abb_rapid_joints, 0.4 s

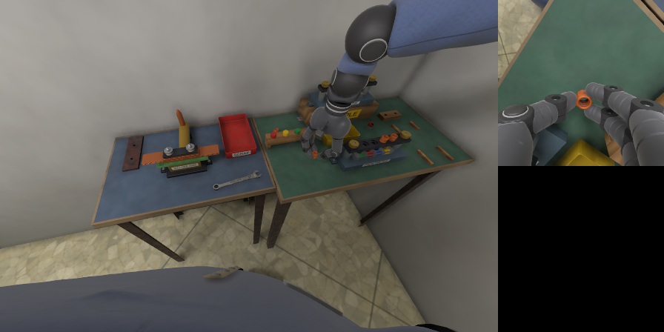R joints 119 30 -117 127 -66 13 120, 597 -95 63, 0 0 -100, 45 89 0, 9, tips 0 -16 176, 15 15 178, -15 16 179. Torso joints 549. Base. Camera 128 16 556, 57 16 -80, 27 -96 0
MoveAbsJ [118.6,30.1,-116.9,126.7,-66.2,12.6,120.1], vmax, fine, tool0;
g_MoveTo 8.9;
Set_thumb [0.0,-16.1,176.4];
Set_index [15.2,15.1,177.9];
Set_middle [-15.2,15.6,178.5];
Set_torso [548.9];
Set_base [0.0,0.0,0.0];

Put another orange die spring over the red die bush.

MoveAbsJ [125.0,36.0,-117.8,124.7,-69.4,19.2,113.7], vmax, fine, tool0;
g_MoveTo 0.0;
Set_thumb [0.0,-8.1,173.4];
Set_index [15.2,9.6,176.1];
Set_middle [-15.2,8.6,175.5];
